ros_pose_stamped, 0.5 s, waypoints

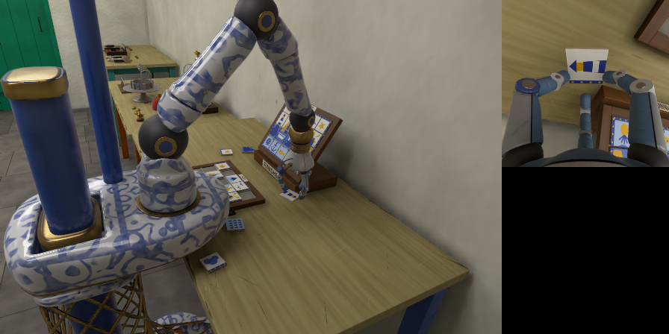R 479 32 71, 8 3 -100, 16 99 4, 46, tips 0 -35 147, 30 20 146, -19 11 143. Base. Camera -67 -715 626, 39 79 -47, 90 -43 4
pose: {position: {x: 0.4791, y: 0.0320, z: 0.0707}, orientation: {x: 0.081, y: 0.996, z: 0.018, w: 0.039}}
gripper: {position: 0.0463}
thumb: {thumb_x: 0.0000, thumb_y: -0.0346, thumb_z: 0.1465}
index: {index_x: 0.0304, index_y: 0.0202, index_z: 0.1464}
middle: {middle_x: -0.0194, middle_y: 0.0111, middle_z: 0.1431}
base: {forward: 0.0000, left: 0.0000, turn_left: 0.000}

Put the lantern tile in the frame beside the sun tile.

pose: {position: {x: 0.3855, y: 0.1087, z: 0.0805}, orientation: {x: -0.111, y: 0.993, z: 0.026, w: 0.033}}
gripper: {position: 0.0317}
thumb: {thumb_x: 0.0000, thumb_y: -0.0256, thumb_z: 0.1443}
index: {index_x: 0.0215, index_y: 0.0079, index_z: 0.1431}
middle: {middle_x: -0.0191, middle_y: 0.0110, middle_z: 0.1430}
base: {forward: 0.0001, left: 0.0000, turn_left: 0.001}
